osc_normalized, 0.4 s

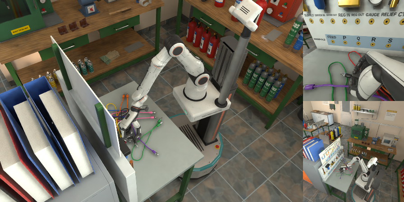R 594 152 11, -6 56 -83, 99 11 0, 3, tips 25 49 154, 26 84 156, 9 62 105, -14 57 94, -30 55 85. Base. Camera 831 953 1409, -26 -58 -77, -92 39 1

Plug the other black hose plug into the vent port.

[0.001, 0.005, -0.043, -0.003, -0.003, -0.005, 0.95, 0.000, 0.000, 0.000, 0.000, 0.000, 0.000, 0.000, 0.000, 0.000, 0.000, 0.000, 0.000, 0.000, 0.000, 0.000, 0.000, 0.000, 0.000]
